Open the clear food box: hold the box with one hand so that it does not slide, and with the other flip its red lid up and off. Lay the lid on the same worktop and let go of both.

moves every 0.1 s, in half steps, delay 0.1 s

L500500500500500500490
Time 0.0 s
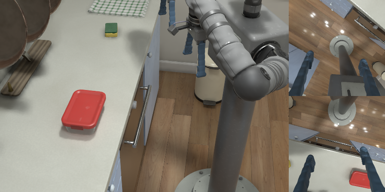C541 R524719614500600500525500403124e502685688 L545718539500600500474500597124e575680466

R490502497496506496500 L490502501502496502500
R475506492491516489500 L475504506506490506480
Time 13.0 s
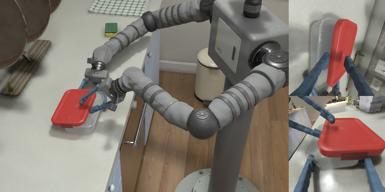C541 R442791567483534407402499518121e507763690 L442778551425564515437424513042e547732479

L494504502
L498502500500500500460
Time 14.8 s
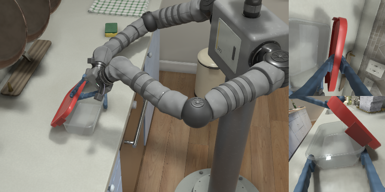C541 R442791567483534407402499518121e507763690 L430763550425564515437423513003e542725484

hold
hold
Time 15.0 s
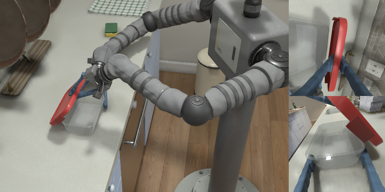C541 R442791567483534407402499518121e507763690 L430761550425564515437423513003e542723485

hold
hold
L490496469
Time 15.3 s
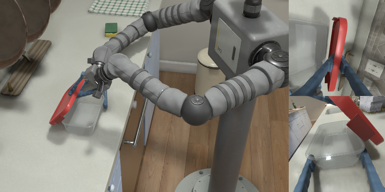C541 R442791567483534407402499518121e507763690 L430761550425564515437423513003e541723485

L481494438
L468490399
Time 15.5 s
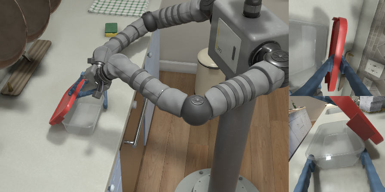C541 R442791567483534407402499518121e507763690 L429761548425564515437423513003e542723485

L461488379
L456490366
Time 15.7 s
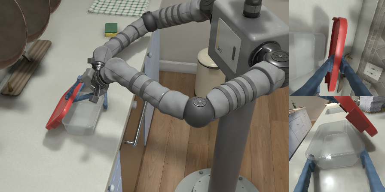C541 R442791567483534407402499518121e507763690 L427760541425564515437424513003e543723483

L455492358
L455500356
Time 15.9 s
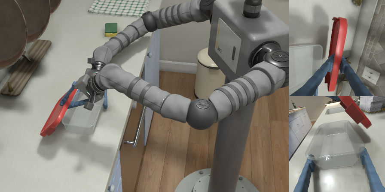C541 R442791567483534407402499518121e507763690 L423759530425565516437424513003e545723480

L455506356500498502500
L455518358
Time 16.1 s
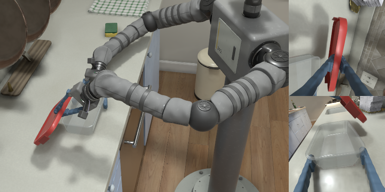C541 R442791567483534407402499518121e507763690 L420759519425565516437424513003e546723479

L456532364
L462550387
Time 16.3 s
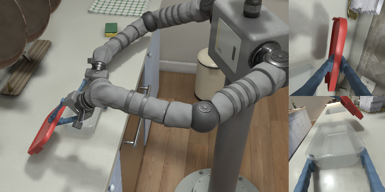C541 R442791567483534407402499518121e507763690 L417760511425564515437423513003e546724478

L472564416
L484562449
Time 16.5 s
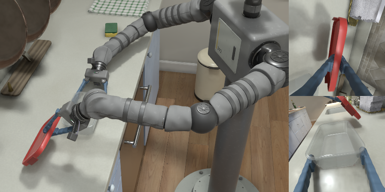C541 R442791567483534407402499518121e507763690 L413764500425564516437423513003e546726480

L492554471498500500522
L499532488
